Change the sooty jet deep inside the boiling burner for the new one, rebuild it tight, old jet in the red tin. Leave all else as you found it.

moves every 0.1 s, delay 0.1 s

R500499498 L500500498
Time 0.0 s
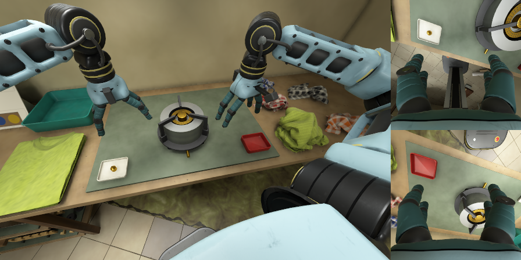C549 R535580336500600500412500452112t519434631i519566631m481566631r481434631e603543305 L448576324500600500588500548112t519566631i519434631m481434631r481566631e409531259 E471549

B503503498
B509512491
L498500499 B519523483
B528534475
B535542470
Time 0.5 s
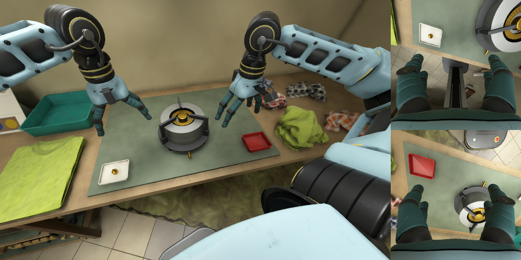C549 R534580337499600500412499452112t519434631i519566631m481566631r481434631e602543306 L447575324499600500588501548112t519566631i519434631m481434631r481566631e408532258 E471549

B538546466
B538546466
B536543468
B531537472
B524528478
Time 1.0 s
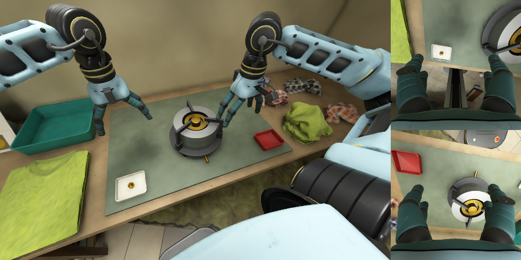C549 R536580336500600500412500452112t519434631i519566631m481566631r481434631e605543306 L449576324500600500588500548112t519566631i519434631m481434631r481566631e412531257 E471549

B514517487
hold
hold
hold
hold
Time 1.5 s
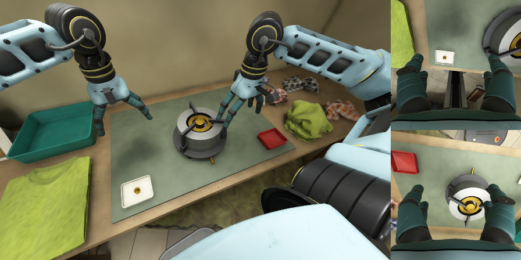C549 R536580336500600500412500452112t519434631i519566631m481566631r481434631e603544305 L449575323500600500588500548112t519566631i519434631m481434631r481566631e409531259 E471549

hold
hold
hold
hold
hold
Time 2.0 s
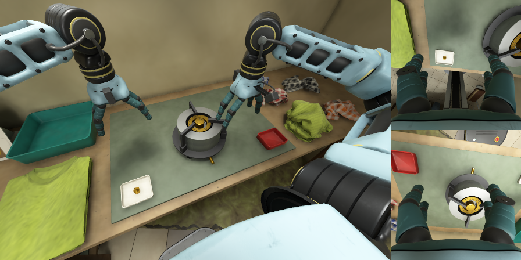C549 R535580336500600500412500452112t519434631i519566631m481566631r481434631e603543305 L449576323500600500588500548112t519566631i519434631m481434631r481566631e409531259 E471549

hold
hold
hold
R500496498 L500497498
R500490498e500490500 L500490498e501491501
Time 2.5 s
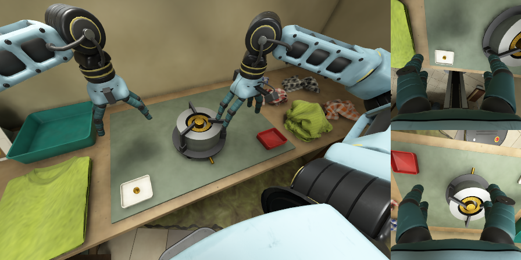C549 R535580336500600500412500452112t519434631i519566631m481566631r481434631e603543305 L448576324500600500588500548112t519566631i519434631m481434631r481566631e409531259 E471549

R500481498e500481500 L500481498e501482501
R499473499e499473501 L500473498e501475501
R499468498e499470501 L499468498e502472501
R499468499e499470501 L499468498e502472501
R500470499e499472501 L499470499e502473501
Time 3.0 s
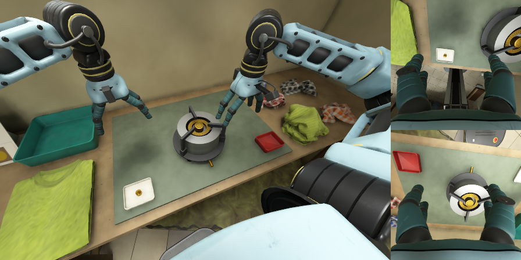C549 R535579336500600500412500452112t519434631i519566631m481566631r481434631e603544305 L448574323500600500588500548112t519566631i519434631m481434631r481566631e409532259 E471549

R500472499e499473501 L500472499e501474501
R500473498e500473500 L500473499e501474501
R500473498e500472500 L500474498e501474501
R499474498e500473500 L500474498e501474501
R499477498e500474500 L499478498e500476501
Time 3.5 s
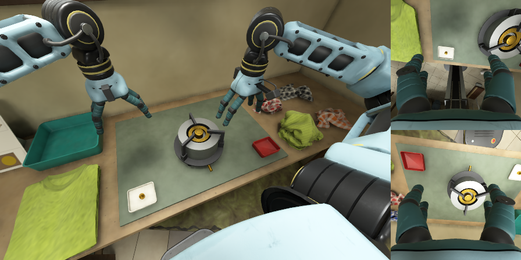C549 R535579336500600500412500452112t519434631i519566631m481566631r481434631e603544305 L449574323500600500588500548112t519566631i519434631m481434631r481566631e409532259 E471549

R499485499e500480500 L499485498e499482501
R500492499
hold
hold
hold
E496508
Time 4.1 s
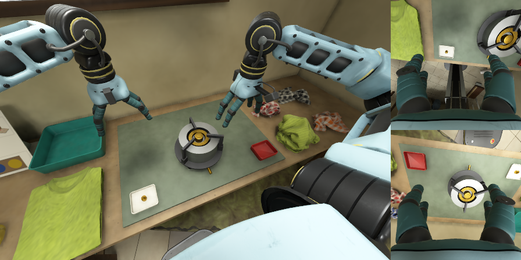C549 R535580336500600500412500452112t519434631i519566631m481566631r481434631e603543305 L448576323500600500588500548112t519566631i519434631m481434631r481566631e409531258 E471549

E486526
E478541
E478541
hold
hold
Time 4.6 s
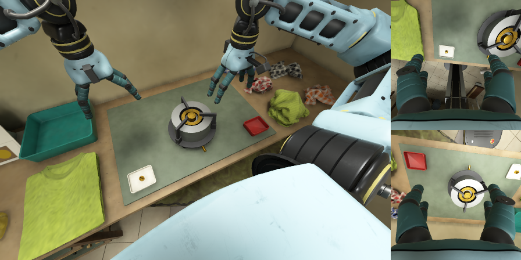C557 R527578340500600500416500445112t519434631i519566631m481566631r481434631e597540315 L441573321500600500584500555112t519566631i519434631m481434631r481566631e407529253 E467557

hold
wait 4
R499500498
R498501496499498501500
R495502492497494503500
R491504488494489506500
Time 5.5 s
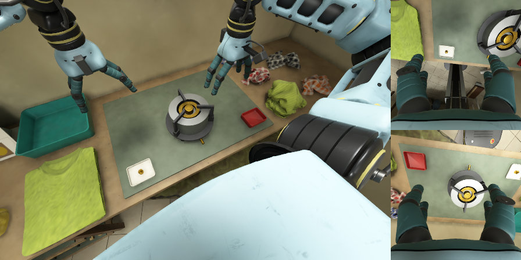C559 R525577341500600500417500443112t519434631i519566631m481566631r481434631e595540316 L440573320500600500583500556112t519566631i519434631m481434631r481566631e407528252 E466559

R487506483491485509500
R482507478488480513500
R478507473486476517500
R475505469485473521500
R472502465484471526500
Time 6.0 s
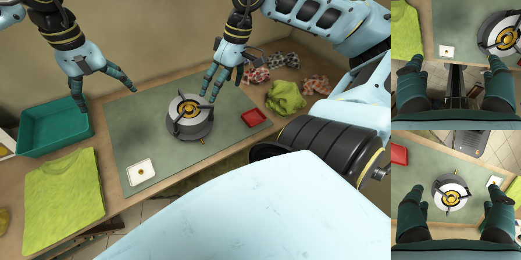C559 R519580334488598485434481428112t519434631i519566631m481566631r481434631e596542316 L440573320500600500583500556112t519566631i519434631m481434631r481566631e407528252 E466559

R469497463484470532500
R467491462485470539500
R466484463486472544500
R466477467489476550500
R467470474492482554500
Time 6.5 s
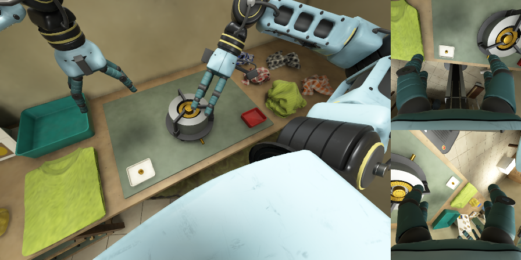C559 R506578319460579453487444418112t519434631i519566631m481566631r481434631e598547315 L440573320500600500583500556112t519566631i519434631m481434631r481566631e407528252 E466559

R468464484495489557500
R471460497499498559500e510512487 Le501500501
R474459511503507558500e512510485
R479461526508517554500e511508485
R483467539512526548500e510506486
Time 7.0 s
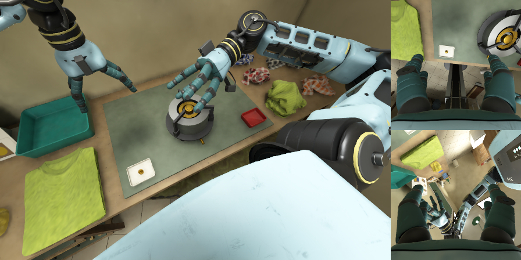C559 R492563313424527441544454423112t519434631i519566631m481566631r481434631e602553311 L440573320500600500583500556112t519566631i519434631m481434631r481566631e407528252 E466559

R487477550516534540500e509503487
R491489558519539529500e508499489
R494503561522542518500e506497492
R495518560524542506500e504496496
R496533556524540494500e500496501
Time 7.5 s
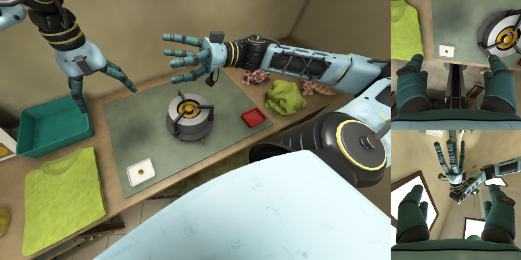C559 R486553334403487481519495402112t519434631i519566631m481566631r481434631e605554306 L440573320500600500583500556112t519566631i519434631m481434631r481566631e407528252 E466559

R497547551524536482500e497496506
R499562544522530471500e495496509
R503577538518524459500
R509587532511517450500
R516585526502512446500
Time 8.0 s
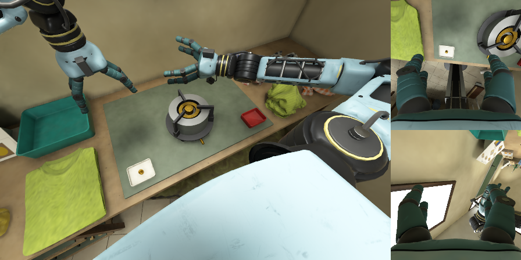C559 R484575357404510528476531408112t519434631i519566631m481566631r481434631e604553308 L440573320500600500583500556112t519566631i519434631m481434631r481566631e407528252 E466559

R521575518493509448500
R526559513486509454500e480508522
R530544509482511460500e481511521 L500499498e501503501
R532531505481512465500e481512519 Le502501501
R532522500480513469500e480512518
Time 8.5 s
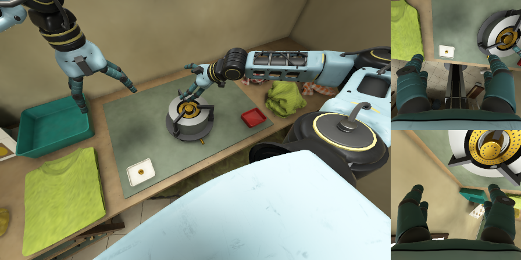C559 R494605367438569537487537408112t519434631i519566631m481566631r481434631e597553316 L440573320500600500583500556112t519566631i519434631m481434631r481566631e407528252 E466559

R531514495481512472500e482512516
R530509490481511475500e483512514
R528504487482509477500e485511512
R525501485484507480500e485510511
R522498485485505482500e487512509
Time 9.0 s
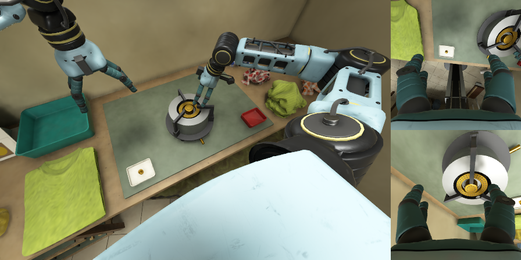C559 R508612365475595521483517403112t519434631i519566631m481566631r481434631e591558321 L440572320500600500583500556112t519566631i519434631m481434631r481566631e407528252 E466559

R519497486487504485500e488510508
R516496487489503488500e490509506
R512496489491503490500e492507505
R509496491493502493500e493506504
hold
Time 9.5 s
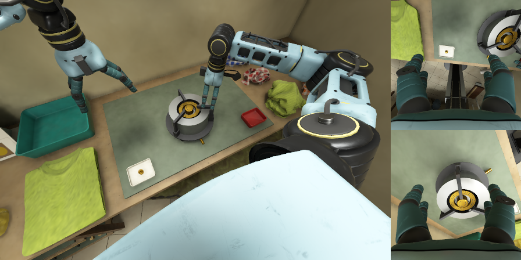C559 R516612359496600504480503402112t519434631i519566631m481566631r481434631e587561324 L440573320500600500583500556112t519566631i519434631m481434631r481566631e407528252 E466559

hold
hold
R500499498500500499500
hold
R500500498500499499500t500507500i500493500m500493500r500507500 L498502498501500499500t500493500i500507500m500507500r500493500
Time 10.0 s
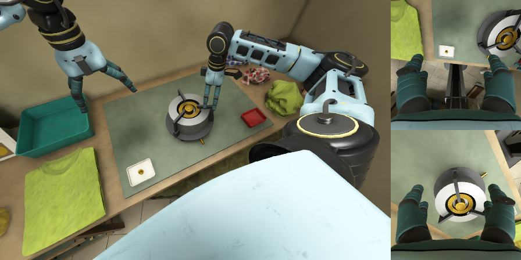C559 R518611358500600500479500402112t519434631i519566631m481566631r481434631e587562324 L440573320500600500583500556112t519566631i519434631m481434631r481566631e407528252 E466559

R498504499500495500500t500512500i500488500m500488500r500512500 L492512495503501495500t500488500i500512500m500512500r500488500
R496509499500491500500t500511500i500489500m500489500r500511500 L485525491507503490500t500488500i500512500m500512500r500488500
R494515498500488500500t500511500i500489500m500489500r500511500 L475539486510505484500t500489500i500511500m500511500r500489500
R493519497500488499500t500511500i500489500m500489500r500511500 L469550483513506480500t500489500i500511500m500511500r500489500
R494521497500490500500t500511500i500489500m500489500r500511500 L466555481514506477500t500489500i500511500m500511500r500489500
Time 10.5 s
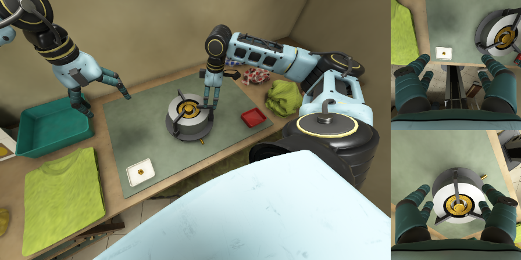C559 R517614358500600500487500401090t519447631i519553632m481553632r481447632e585563325 L436579319509599506584489553089t519552631i519447631m481447631r481553631e398533246 E466559

R496520498501494500500t500511500i500489500m500489500r500511500 L467554482513506477500t500489500i500511500m500511500r500489500
R499516499501497500500t500511500i500490500m500490500r500510500 L473545485511505481500t500489500i500511500m500511500r500489500
R501512499t500511500i500489500m500489500r500511500 L480534488508503486500t500496500i500509500m500509500r500490500
Rt500512500i500489500m500489500r500511500 L489520493505502492500t500496500i500504500m500504500r500496500
R501503499t500512500i500489500m500489500r500511500 L495509496t500499500
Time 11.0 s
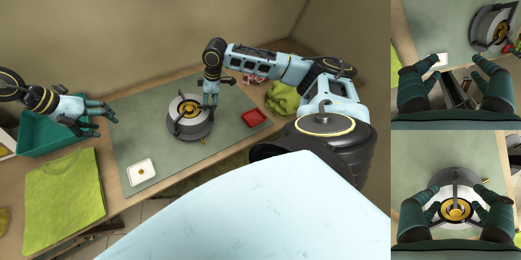C559 R516622358501600500496500400056t519465631i519538632m481538632r481462632e585565325 L425600313538590520580456542058t519536631i519462632m481462632r481537631e385551227 E466559

Ri500487499m500488499r500512499 Lt500492498i500510498m500510498r500490498
Rt500506499i500493499m500493499r500507499 Lt500499499i500502499m500502499r500498499
Ri500494500m500494500r500506500 Lt500493499i500512498m500512498r500488498
Ri500498500m500498500r500502500 Lt500503501i500497501m500497501r500503501
Rt500508498i500488497m500488497r500512497
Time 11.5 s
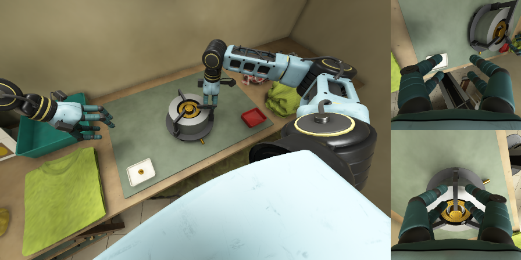C559 R516623358501600500496500400030t519478631i519524631m481524631r481476631e585566325 L424602312542588522578453541046t519531630i519469630m481469630r481530630e384553225 E466559

Rt500500501i500498500m500498500r500502500 Lr500506501
R500499498t500506498i500488496m500488496r500512496 L501499498
Rt500497501i500503501m500503501r500497501 Li500499500m500499500
hold
R500499498 L500499498
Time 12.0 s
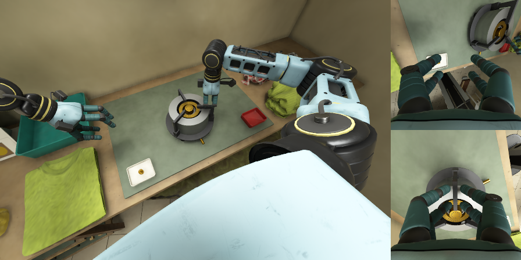C559 R516623358501600500496500400016t519483630i519515629m481515629r481485629e585566325 L424602312541588522579453541052t519534631i519466631m481466631r481534631e384553225 E466559

hold
hold
R500500499
R501505500
R501512501
R501517500
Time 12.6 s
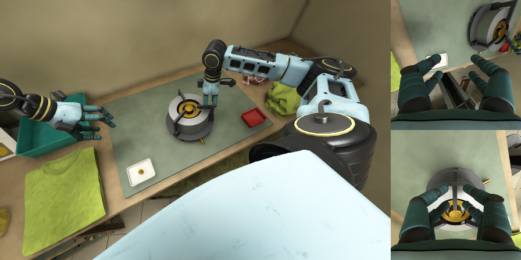C559 R516623358501600500496500400025t519480631i519520631m481521631r481479631e585566325 L424602312541588522579453541052t519534631i519466631m481466631r481534631e384553225 E466559

R500518500
R500513499
R500508499
hold
hold
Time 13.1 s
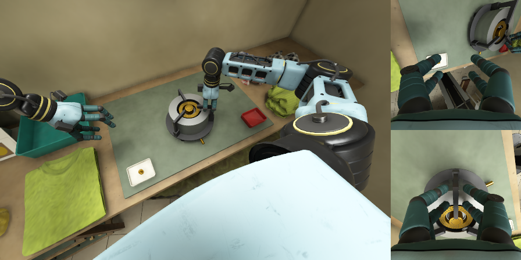C559 R516629358501600500496500400025t519479631i519520631m481521631r481479631e584568325 L424602312541588522579453541052t519534631i519466631m481466631r481534631e384553225 E466559

hold
Rt500505500i500496500m500496500r500504500
hold
Rt500505500i500495500m500495500r500505500
Rt500505500i500495500m500496500r500504500
Rt500505500i500496500m500496500r500504500
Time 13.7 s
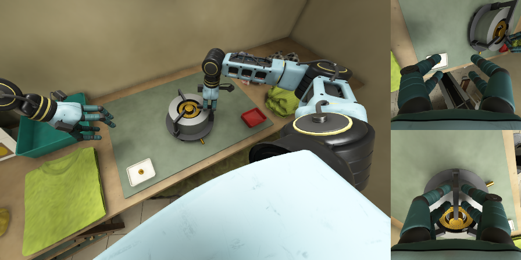C559 R516630359501600500496500400016t519484631i519517631m481517631r481483631e584568325 L424602312541588522579453541052t519534631i519466631m481466631r481534631e384553225 E466559

Rt500505500i500496500m500496500r500504500
Rt500505500i500496500m500496500r500504500
Rt500501500i500498500m500496500r500504500
Ri500501500m500498500r500504500
Rt500506497i500492497m500493497r500507497
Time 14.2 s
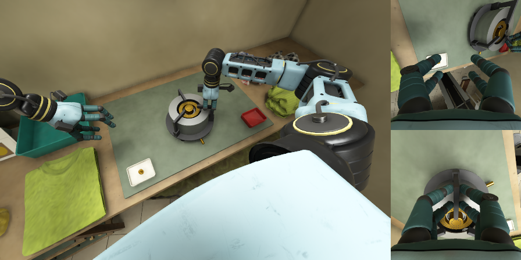C559 R516630359501600500496500400007t519489632i519513631m481512631r481488631e584568325 L424602312541588522579453541052t519534631i519466631m481466631r481534631e384553225 E466559

Rt500518491i500474487m500476487r500523487
Rt500527483i500462473m500463473r500536474
Rt500529481i500459468m500460468r500539469
Rm500461469r500538470
Rt500528482
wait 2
R500488498
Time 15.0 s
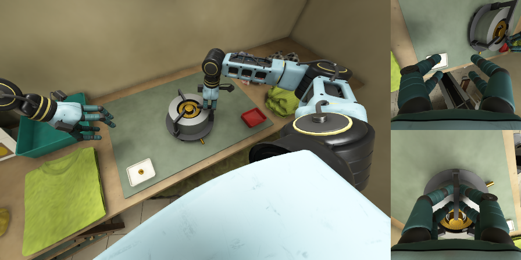C559 R516630359501600500496500400003t519492630i519511631m481510630r481491630e584568325 L424602312541588522579453541052t519534631i519466631m481466631r481534631e384553225 E466559

R500476498
R500467498
R500465499500502501500
R501467501500511501500
R503472502500523502500
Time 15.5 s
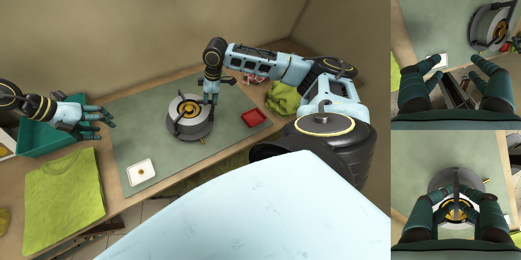C559 R516620358500600500494500400003t519492630i519511631m481510630r481491630e585565325 L424602312541588522579453541052t519534631i519466631m481466631r481534631e384553225 E466559

R505481504501540502500
R506491505501554503500
R507497506501563502500
R507500506501567501500
R508500504501568500500
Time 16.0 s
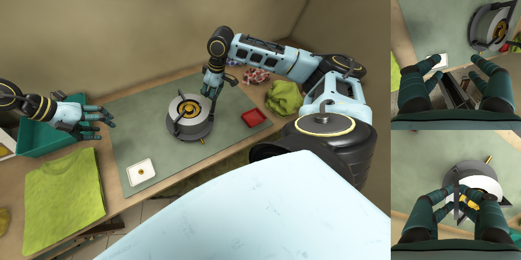C559 R518614361498600502434500425003t519492630i519511631m481510630r481491630e587563324 L424602312541588522579453541052t519534631i519466631m481466631r481534631e384553225 E466559

R508501502501568500500
R509501500500568500500e502497499
R509500499500568500500
R510500498500568500500
R509500496501568500500
